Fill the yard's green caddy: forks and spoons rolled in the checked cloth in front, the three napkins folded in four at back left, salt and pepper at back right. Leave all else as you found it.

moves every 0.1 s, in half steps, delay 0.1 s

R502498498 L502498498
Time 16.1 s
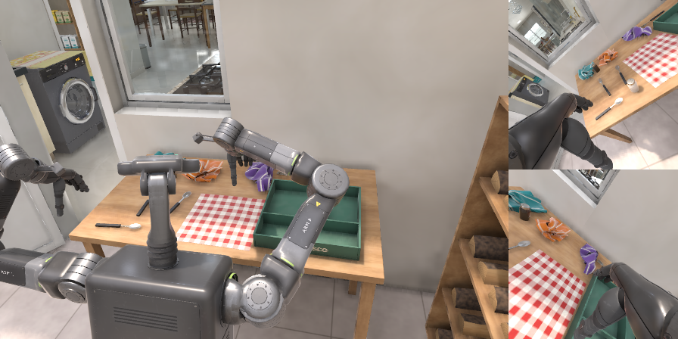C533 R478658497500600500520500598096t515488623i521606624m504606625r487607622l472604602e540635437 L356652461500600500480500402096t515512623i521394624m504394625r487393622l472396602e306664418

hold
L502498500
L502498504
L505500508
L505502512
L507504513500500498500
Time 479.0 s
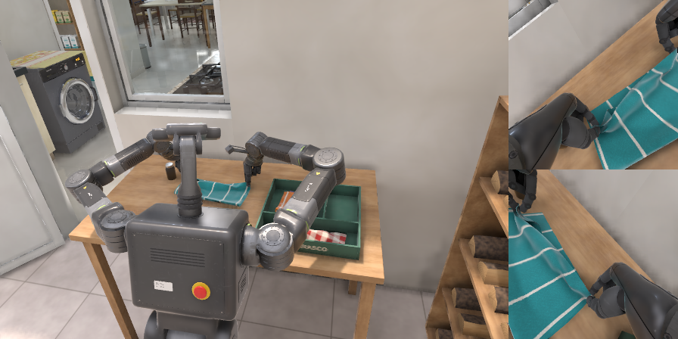C533 R481705549489597478485521597000t514542623i517553625m507545563r490543556l478542551e550649483 L416703562506598481457486411000t515458623i517447624m507455563r490457556l478458551e341668502

R499504492 L497512486
L497508488
L499504492
hold
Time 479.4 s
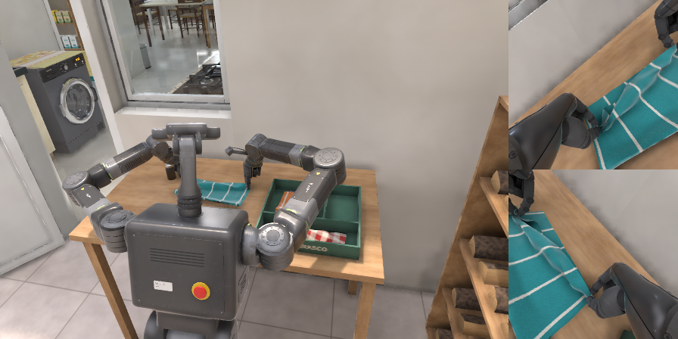C533 R481706548489597478486520597000t514542623i517553625m507545563r490543556l478542551e550649483 L416706560507598482457486411000t515458623i517447624m507455563r490457556l478458551e339669501

hold
hold
R502500498
hold
hold
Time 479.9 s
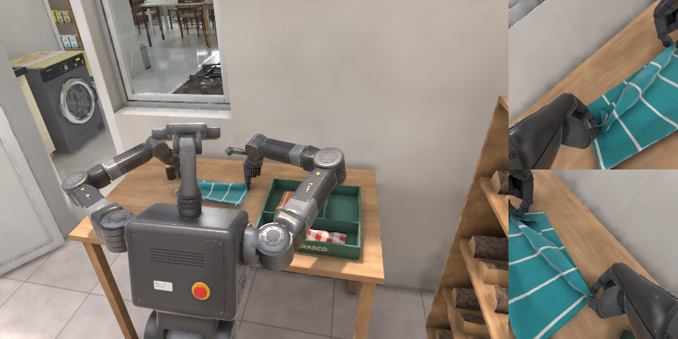C533 R481706548489597478485521597000t514542623i517553625m507545563r490543556l478542551e550649483 L416706559507598482457486411000t515458623i517447624m507455563r490457556l478458551e339669500

L500496498
hold
Lt501496498i500505497m500500502r500501501l500500501
Lt500506501i499495500m500503504r500502504l500501503
Lt500514502i498488501m500501509r500501506l501502507
Lt500516502i498487502m500501506r500501505l500502505
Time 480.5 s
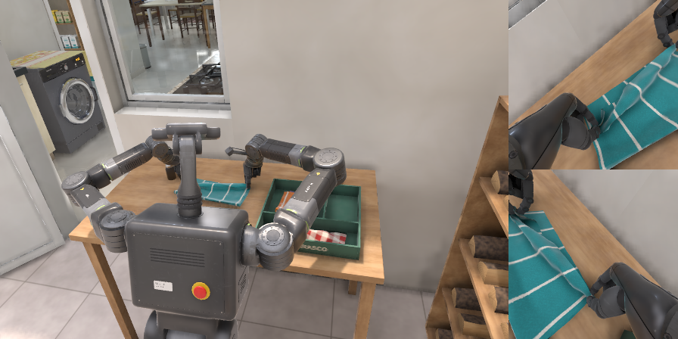C533 R481707548489597478485521597000t514542623i517553625m507545563r490543556l478542551e550649483 L415706559507598482457486411000t515463623i516442624m507457567r490459560l478460554e339669500

Lt500511501i499490501r500500502
Li500496500m500500502r500500502l500500502
Lt500501500i500499500r500500502
Lm500500502
Lm499500502r500500502l501500501
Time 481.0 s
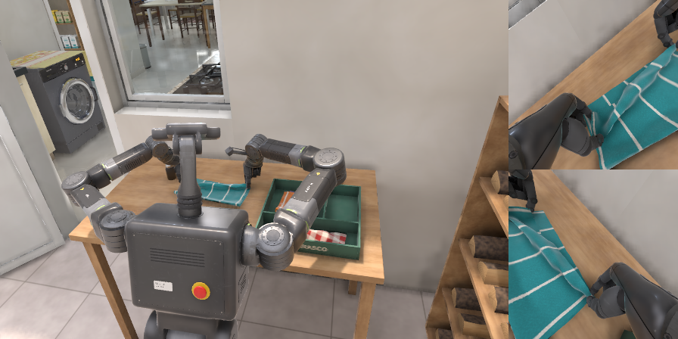C533 R481707548489597478485521597000t514542623i517553625m507545563r490543556l478542551e550649483 L415706559507598482457486411014t515474624i515432625m507457573r490459564l478461558e339669500

L504496498
Lr500501501
L504496500m500499501r500501501l500500501
hold
hold
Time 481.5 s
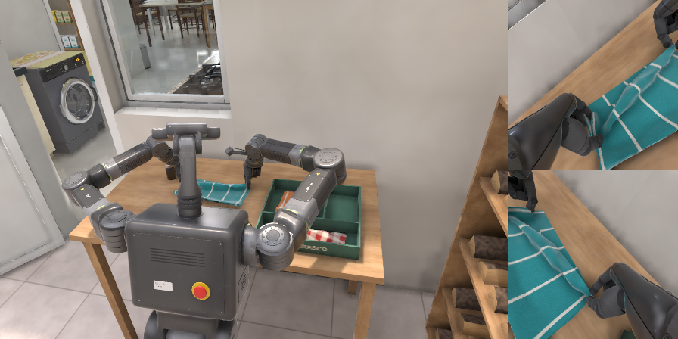C533 R481707548489597478485521597000t514542623i517553625m507545563r490543556l478542551e550649483 L416706560507598482457486411014t515474624i515432626m506457574r490459566l479461559e339669501

hold
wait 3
L504492504
L507488509
L511478513
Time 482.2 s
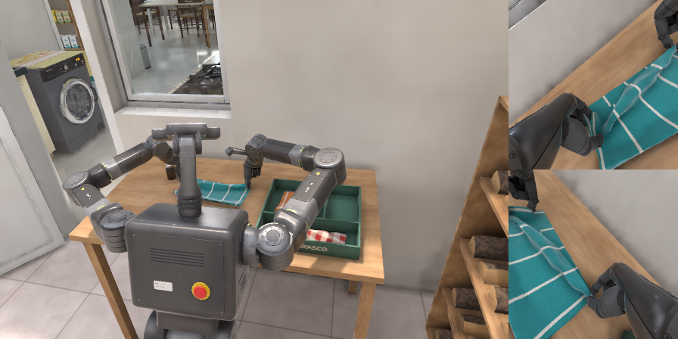C533 R481707548489597478485521597000t514542623i517553625m507545563r490543556l478542551e550649483 L416705560507598482457486411015t515474624i515432626m506456574r490460566l479461560e339669501

L511472513
L513464509
L510462505
L506466499
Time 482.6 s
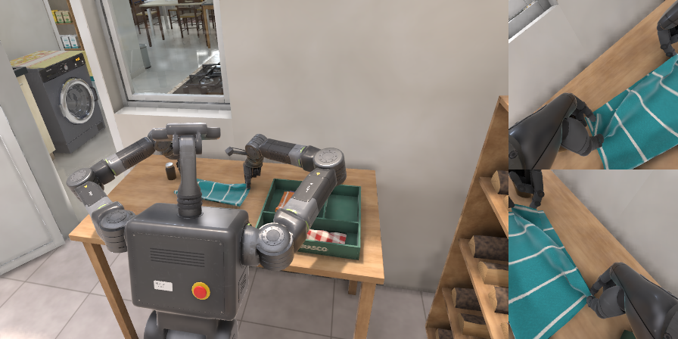C533 R481707548489597478485521597000t514542623i517553625m507545563r490543556l478542551e550649483 L418700563507598482457486411015t515474624i515432626m506456574r490460566l479461560e343667504

L504472498
L504482496
hold
L502496498
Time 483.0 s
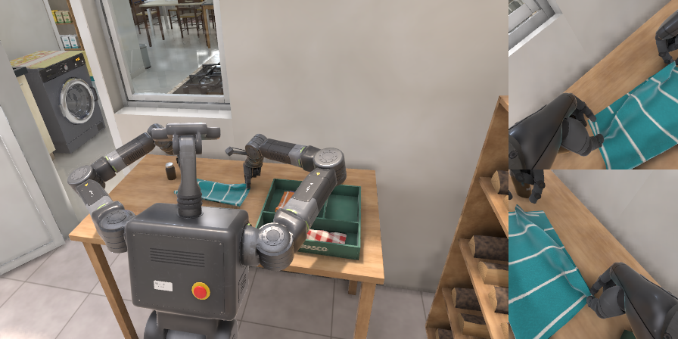C533 R481707548489597478485521597000t514542623i517553625m507545563r490543556l478542551e550649483 L419696563507598482457486411015t515474624i515432626m506456574r490460566l479461560e343666505

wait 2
Rt502508497i501489496m500500501 L503496494500504500500t500505500i500496500
R500496498t501500499i500498498m500500502r500499503l500500502 L505494492502510498500t500510500i500490500
Rt501490501i499509500m500499507r500499504l501497505 L507492487502516498500t500515500i500485500
Rt501486502i498513501m500497508r500498508l501498507 L507492485502518500500t500514500i500486500
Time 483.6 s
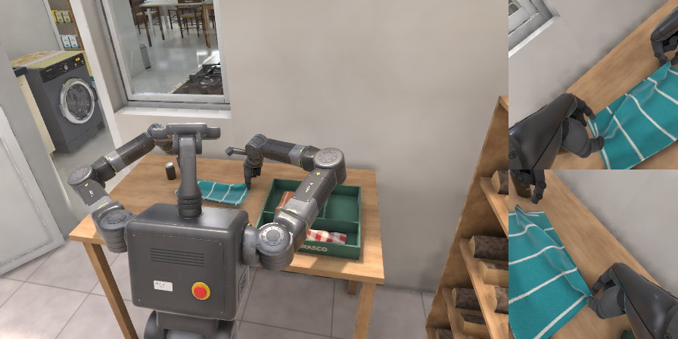C533 R481706548489597478485521597000t514540623i517553624m507545564r490542558l478541552e550649483 L419696562507598482454487412024t515480625i515426626m506456574r490460566l479461560e343666504

R502496500t501487502i498514501m500499508 L507492483502520500500t500510500i500491500
Rt500493501i499507501r500499505l500500503 L508492481504522500500
Ri500502500l500500502 L510492479504526498500
Rm499501501 L514494477504528498500e498498498
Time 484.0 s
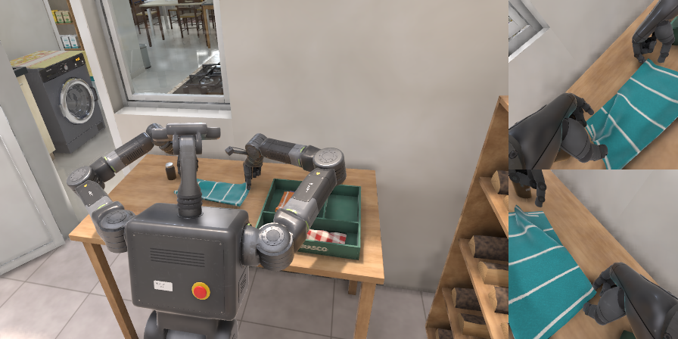C533 R481706549489597478485521597013t515527625i515567626m507543573r490540565l479539559e550649483 L421695559504598483440489421042t515493625i515414626m506456574r490460566l479461560e343666504

L514494477504530498500
R502498500 L516494477506532498500
R502496504 L516496475504534498500
R505492508 L518498474504534498500
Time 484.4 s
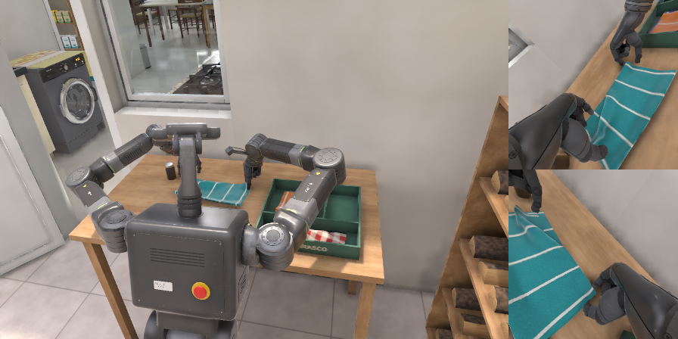C533 R481706549489597478485521597013t515527625i515566625m506544574r490540566l479539560e550649483 L424694555502599485425492435043t515493625i515414626m506456574r490460566l479461560e342667503

R505488512 L518498474504534498500
R507486513 L520498474506534498500
R505486512 L520500474506536498500
R505488510t500498500i500502500 L520502474506538498500
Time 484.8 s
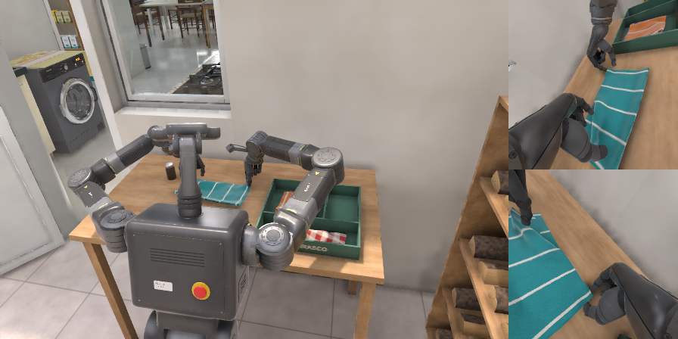C533 R482704552489597478485521597013t515527625i515566625m506544574r490540566l479539560e549649484 L427694550501599488412495453043t515493625i515414626m506456574r490460566l479461560e343668504

R502488506502494500500t500492500i500508500 L520504474504538498500
R502486504502488500500t500488500i500512500 L520506474504538498500
R500482502504482502500 L522506476504536500500
R498480502504480502500 L522508478506536499500e515504513
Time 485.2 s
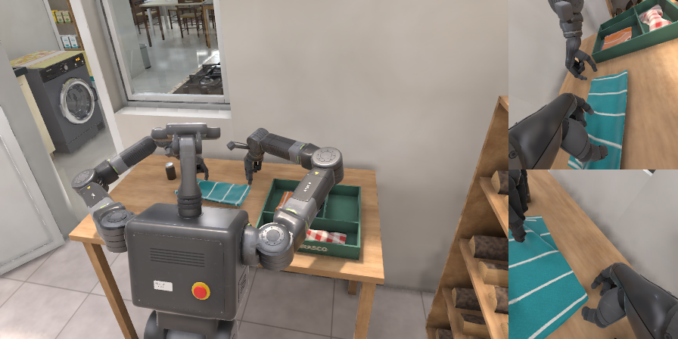C533 R482702553490597478479519596029t515517625i515577626m506544574r490540566l479539560e549649484 L431696546499600491403498477043t515493625i515414626m506456574r490460566l479461560e345670506

R496478502506476501500 L520508478504534498500
R494476502506472501500 L518508478504534498500
R488472505506468503500 L518508478504534498500
R486474505506466503500 L518510480504532498500
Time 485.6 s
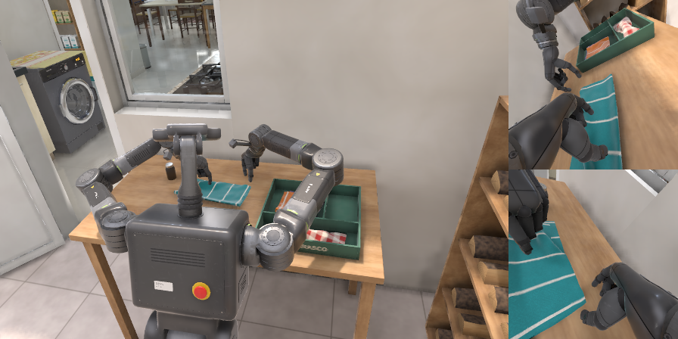C533 R481698554492598480465516592031t515515625i515579625m506544574r490540566l479539560e549650484 L434698543499600494400499497043t515493625i515414626m506456574r490460566l479461560e347671508

R482476505506466503500e487506509 L519510482504532498500
R478476504508464503500e483502511 L517508485504530498500
R474478502508464503500 L515506485504528500500
R474482502508464503500 L513508485504524500500
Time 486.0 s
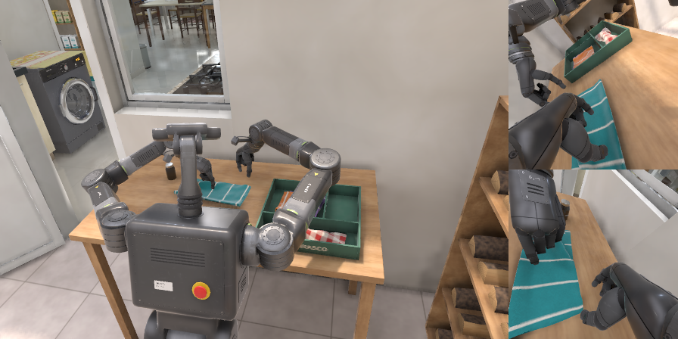C533 R478694555495598483444511582031t515515625i515579625m506544574r490540566l479539560e547651486 L437700540500600497402500518043t515493625i515414626m506456574r490460566l479461560e351673510

R472484504508462503500 L513508487504522500500
R472486504508462503500 L511508489502520498500
R470488503508464503500 L511506491502516498500
R472490500506466501500 L509504491502514500500
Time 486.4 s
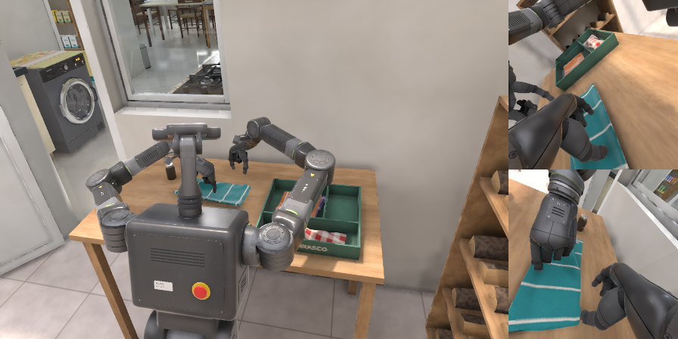C533 R472691557497599488423505564031t515515625i515579625m506544574r490540566l479539560e542654489 L440702538500600499406501533043t515493625i515414626m506456574r490460566l479461560e354675511

R474490500506468501500 L505500494502508500500
R476492500506470501500
R478494500506474503500
R480494500506476501500
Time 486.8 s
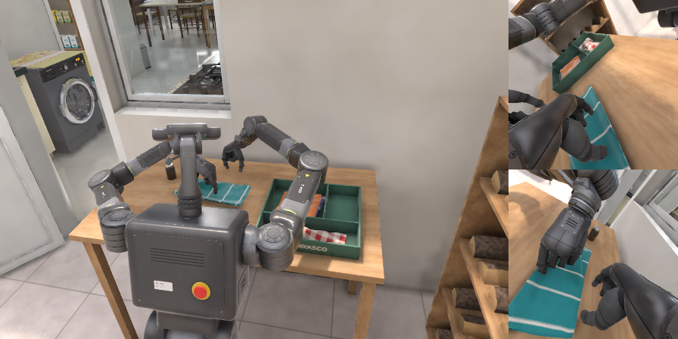C533 R467690557498600491412502547031t515515625i515579625m506544574r490540566l479539560e537656492 L440702537500600500407500537043t515493625i515414626m506456574r490460566l479461560e355675512

R484496499504480502500
R488496499504484502500
R494498499
R498496496500496500500
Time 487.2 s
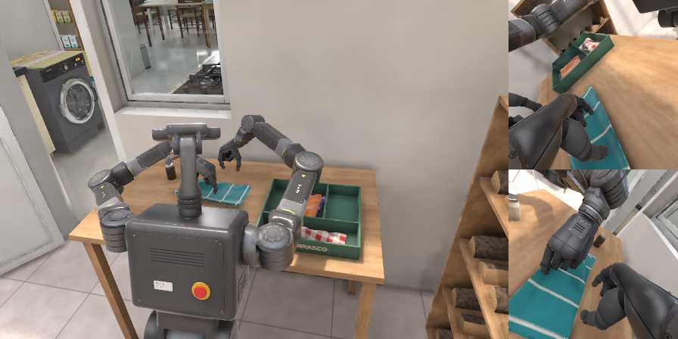C533 R464690558498600493407500537031t515515625i515579625m506544574r490540566l479539560e534657494 L440702537500600500407500536043t515493625i515414626m506456574r490460566l479461560e355675512

hold
hold
R502498498
L502500498
L502506498
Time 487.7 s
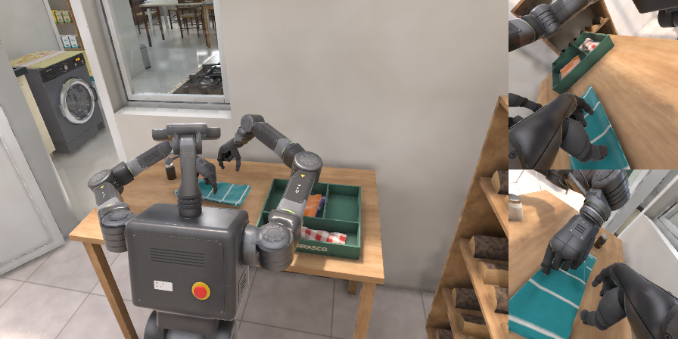C533 R464690558498600493407501536031t515515625i515579625m506544574r490540566l479539560e533657494 L440702537500600500407500536043t515493625i515414626m506456574r490460566l479461560e355675512

L500512498
L500518498
L500520498
L500522496
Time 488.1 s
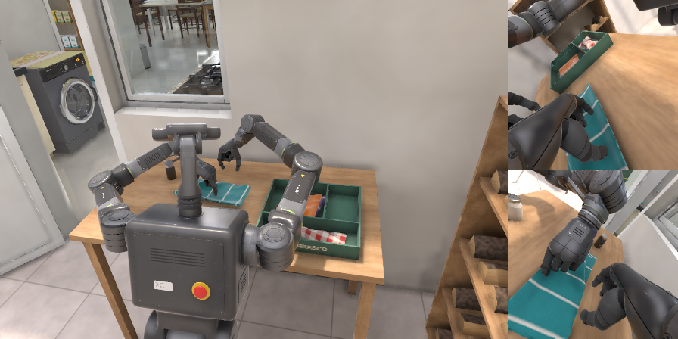C533 R464690558498600493407501536031t515515625i515579625m506544574r490540566l479539560e533657494 L440706537500600500407500536043t515493625i515414626m506456574r490460566l479461560e355677511

L500520496
L500516496
L500510498
hold
